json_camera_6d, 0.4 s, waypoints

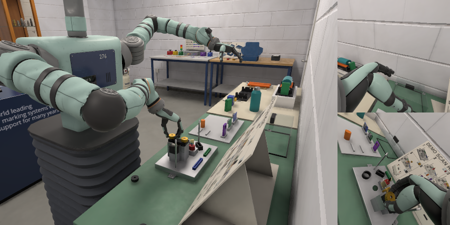R 11 85 796, 0 93 37, 99 5 -13, 18, tips 14 24 104, 20 56 105, 5 55 105. L 290 -244 987, 13 87 -48, -99 7 -13, 81, tips 13 9 104, 18 -86 105, 4 -88 105. Base. Camera 469, -2 -93 -36
{"right": {"position": [0.011, 0.085, 0.796], "rotation": [0.138, -0.365, 0.921, 0.990, 0.047, -0.130], "gripper": 0.018, "thumb": [0.014, 0.024, 0.104], "index": [0.020, 0.056, 0.105], "middle": [0.005, 0.055, 0.105]}, "left": {"position": [0.290, -0.244, 0.987], "rotation": [0.081, -0.492, -0.867, -0.988, 0.072, -0.133], "gripper": 0.081, "thumb": [0.013, 0.009, 0.104], "index": [0.018, -0.086, 0.105], "middle": [0.004, -0.088, 0.105]}, "base": [0.000, 0.000, 0.000]}

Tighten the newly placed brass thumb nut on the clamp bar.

{"right": {"position": [0.012, 0.084, 0.796], "rotation": [0.484, -0.321, 0.814, 0.875, 0.157, -0.458], "gripper": 0.003, "thumb": [0.014, 0.033, 0.102], "index": [0.019, 0.048, 0.103], "middle": [0.005, 0.048, 0.103]}, "left": {"position": [0.290, -0.244, 0.987], "rotation": [0.079, -0.492, -0.867, -0.988, 0.074, -0.132], "gripper": 0.081, "thumb": [0.013, 0.009, 0.103], "index": [0.018, -0.088, 0.105], "middle": [0.004, -0.087, 0.105]}, "base": [0.000, 0.000, 0.000]}
